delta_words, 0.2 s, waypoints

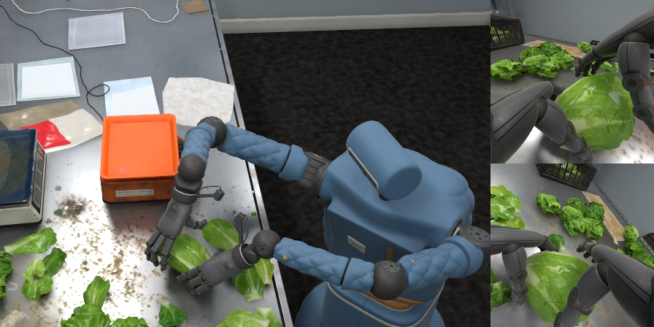R -107 1289 1206, 18 98 9, -64 18 -75, 96, tips 17 -37 106, 32 130 107, 6 131 107, -20 131 104. L -60 1337 1169, -41 75 51, 72 -7 69, 86, tips 18 10 123, 29 -106 124, 6 -80 126, -17 -94 122. Camera 1382, 3 64 77, 100 -4 0

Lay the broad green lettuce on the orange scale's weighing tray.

R left 4 near 2 tipaway 6 tipright 6t500499500i500500499m500500499r500499501 L right 0 close 1t500501500i500499499m500502500r500500500
